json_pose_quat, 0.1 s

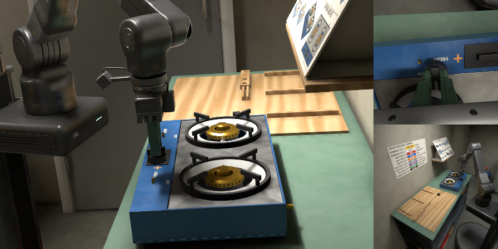R 542 -363 961, 0 1 -100, -31 95 1, 12. Base. Camera 1037 -1394 1416, -36 87 -34, 93 35 -8
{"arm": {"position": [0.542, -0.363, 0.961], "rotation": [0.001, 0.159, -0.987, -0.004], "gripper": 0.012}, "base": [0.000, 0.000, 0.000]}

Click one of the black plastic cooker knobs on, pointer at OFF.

{"arm": {"position": [0.543, -0.390, 0.948], "rotation": [0.000, 0.159, -0.987, -0.001], "gripper": 0.000}}
